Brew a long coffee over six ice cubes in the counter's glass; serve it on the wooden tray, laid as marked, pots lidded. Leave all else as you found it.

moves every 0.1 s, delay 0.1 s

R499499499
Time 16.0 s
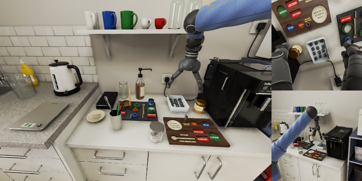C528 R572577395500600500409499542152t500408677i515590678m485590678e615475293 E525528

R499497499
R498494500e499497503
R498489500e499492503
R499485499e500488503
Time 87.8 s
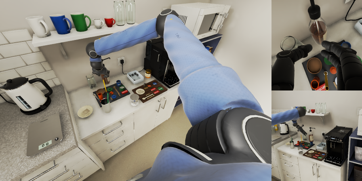C544 R428646445484579560597522497025t500476677i515523678m485524678e545538400 E466544

R555515519488519507500
R554514522487519506500
R552514524486519504500
R551513525485520503500
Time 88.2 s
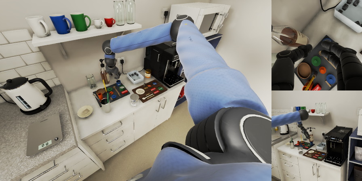C544 R452653454491587548590528466025t500476677i515523678m485524678e563544399 E466544

R550512526485520503500e519509498
R551513527484519502500
R550513527484518501500
R544515524485517499500
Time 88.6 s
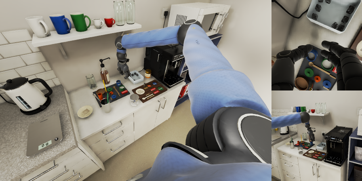C544 R474660465498596527574519436025t500476677i515523678m485524678e570548399 E466544

R537516520487514498500e485505503
R524516512491510498500e479501504
R510513505495506499500e482502503
R504508500498503499500e488504502
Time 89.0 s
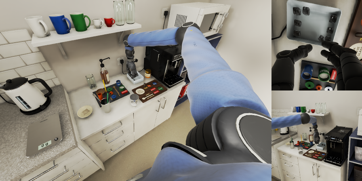C544 R488668472503600509561505421025t500476677i515523678m485524678e565549399 E466544

Re492506502
hold
hold
R499499499500500500500
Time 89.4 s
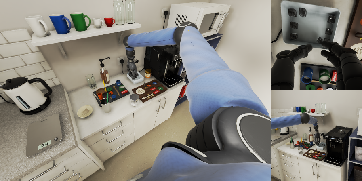C544 R489669473504600508559504420025t500476677i515523678m485524678e564548399 E466544

hold
hold
R501498498
hold
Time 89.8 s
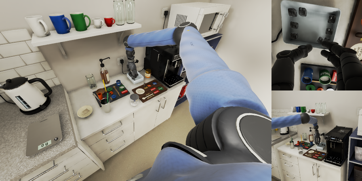C544 R489669473504600508559504420025t500476677i515523678m485524678e564549399 E466544

hold
hold
R507504504496503502500
R513511508493506504500
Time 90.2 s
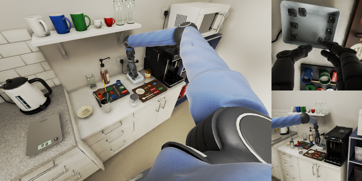C544 R489669473503600507559504419025t500476677i515523678m485524678e564549400 E466544

R512519507495506503500
R506523503498503501500
R502524501m500503503
R500524503m500505506
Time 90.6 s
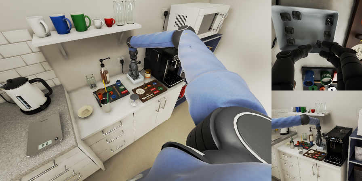C544 R493675477499600499554499416024t500476677i515523678m485521676e561556402 E466544

R498509503m500501501
R498499501
R498498499
R498501500
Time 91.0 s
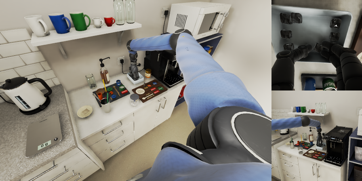C544 R493680477500600500554500416025t500476677i515523678m485523678e561557400 E466544

R498504502
R498505502
hold
hold
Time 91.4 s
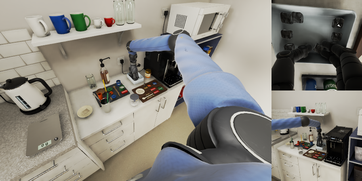C544 R492682478500600500554500416024t500476676i515522678m485523678e558558400 E466544

R501500498t500499500
Ri500501501
Rt500504500i500497501m500496500
Ri500496500
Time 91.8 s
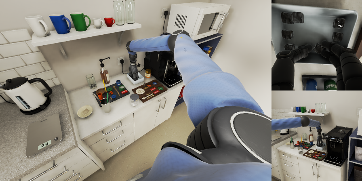C544 R492682478500600500554500416024t500476676i515522678m485523678e558558401 E466544

Rt500504500i500495500m500495500
Rt500501500i500498500m500499500
Rt500504499i500497499m500498499
Rt500507497i500496498m500496498
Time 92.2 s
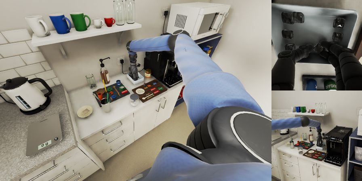C544 R492682478500600500554500416018t500478677i515519678m485519678e559558401 E466544

Ri500495498
Rt500508497i500495498m500495498
Rt500507498
hold
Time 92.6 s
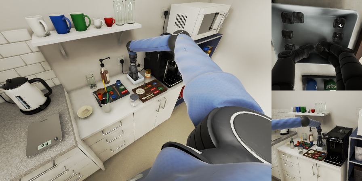C544 R492682478500600500554500416016t500480676i515519678m485519677e559558400 E466544

Rm500495499
R501497498
R501488498
R500476498
R497465496503498500500
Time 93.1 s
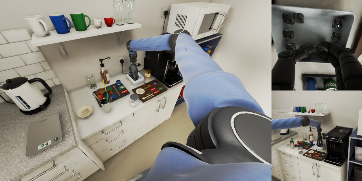C544 R492678478500600500553500416016t500480676i515519678m485519678e560556400 E466544

R492462493506495501500
R484467486510491501500
R473474479512489500500e513485497
R462481473514486499500e505485498
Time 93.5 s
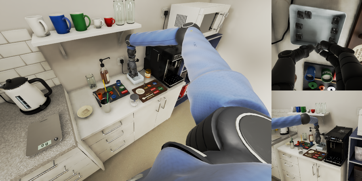C544 R485665473498599514563512423016t500480676i515519678m485519678e569548399 E466544

R452485468516483499500
R447486466517481498500
R448486468516481497500
R448485469515481496500
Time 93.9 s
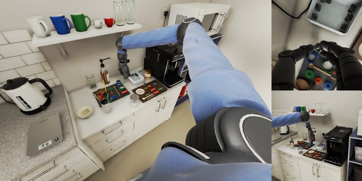C544 R463659461494593537582526448016t500480676i515519678m485519678e565543399 E466544

R448484470514480495500e469490503
R446483473513480495500e464486502
R445482475513481494500
R445481479512481493500
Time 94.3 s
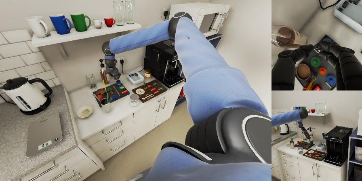C544 R440652450488584553594526480016t500480676i515519678m485519678e549537400 E466544

R445481482511482493500
R445481488510483493500
R442481492510483492500e451488494
R442483498509484492500
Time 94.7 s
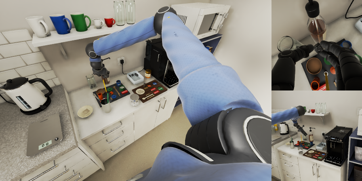C544 R415644445482577562598515509016t500480676i515519678m485519678e528531398 E466544

R443485503509485493500
R451492507507487494500
R461499508506489495500
R476507506504492497500
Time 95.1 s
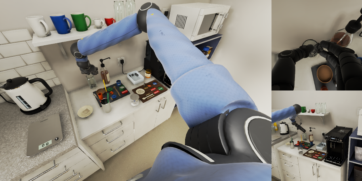C544 R394641448478572565596503529016t500480676i515519678m485519678e511530395 E466544

R488511503503495498500
R496508500
hold
hold
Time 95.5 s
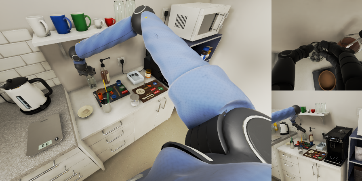C544 R390644449476571566594500534016t500480676i515519678m485519678e508532394 E466544

hold
Rt500505498i500496499m500496498
Rt500502500i500499500m500498500
Rt500499500i500501500m500501500
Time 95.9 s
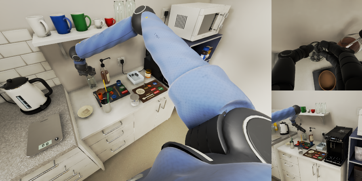C544 R391644449476571566594500534017t500480676i515519678m485519678e508532394 E466544

Rt500498500i500502500m500502500
R500498499t500497500i500503500m500503500
Rt500496500i500504500m500504500
Rt500495500i500505500m500505500
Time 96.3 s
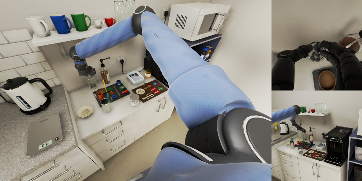C544 R391644449476571566594500534023t500476676i515522678m485522678e508532394 E466544

hold
hold
hold
hold
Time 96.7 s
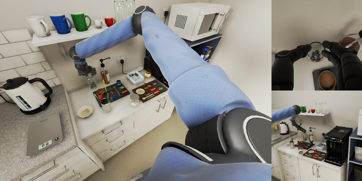C544 R391644449476571566594500534031t500473676i515526678m485526678e508532394 E466544

hold
R500497498
R502490497
R507483496500501502500
R518486493499503504500
R530494489497505506500e530497506
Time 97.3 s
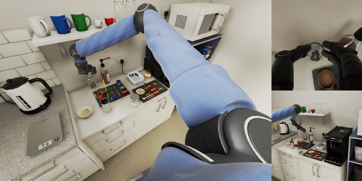C544 R394640447475571566595504532031t500473676i515526678m485526678e514529395 E466544

R543504488496507508500e543504509
R552511488495508510500e554510510
R556517492494510511500e560517509
R556519496493511511500
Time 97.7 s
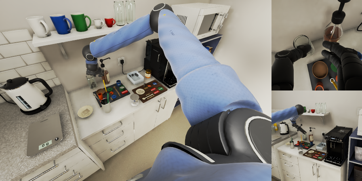C544 R415644443473572564596519519031t500473676i515526678m485526678e535532399 E466544

R556521503491512512500
R554521509490513513500
R553519518489514513500e562523497
R552519524487515512500e557521494
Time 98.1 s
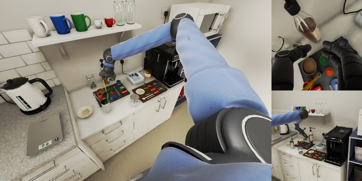C544 R439654448471575559592538496031t500473676i515526678m485526678e563542399 E466544

R548516530486516512500e550518492
R547515534485517512500e541517493
R544511537484518510500e531513493
R544509540482519508500e521513495
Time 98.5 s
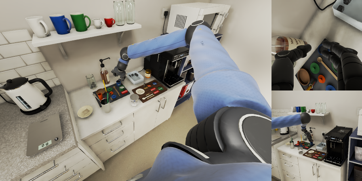C544 R459662463472583548579548463031t500473676i515526678m485526678e581548396 E466544

R543507541481520506500e509510498
R543504542480521505500e498506501
R543502543479522502500e483503505
R541501542479521499500
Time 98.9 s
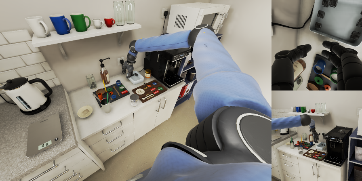C544 R478665481477593529559537428031t500473676i515526678m485526678e581550396 E466544

R536501538480519497500
R529504530483517496500e447505512
R518505519488512496500e451505510
R507506508494507496500e461507506
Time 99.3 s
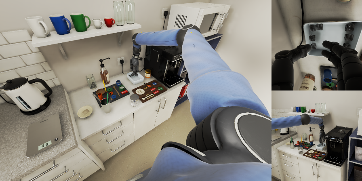C544 R492668494485599508539513409031t500473676i515526678m485526678e564552399 E466544

R502505500498503497500
R500500499
hold
hold
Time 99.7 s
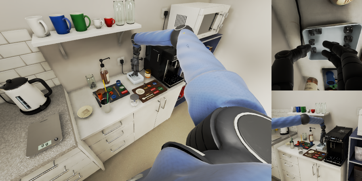C544 R492669495487599506537511408031t500473676i515526678m485526678e560552400 E466544

hold
hold
R499498498
hold
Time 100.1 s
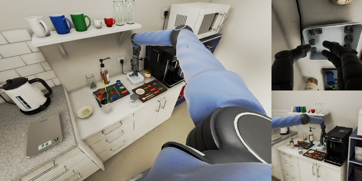C544 R492669495488599506537511408031t500473676i515526678m485526678e560552400 E466544

hold
hold
R509500499498501497500t500501500i500499500m500499500
R518502500496502493500t500504499i500496499m500496499
R520507501496503492500t500501500i500499500m500499500
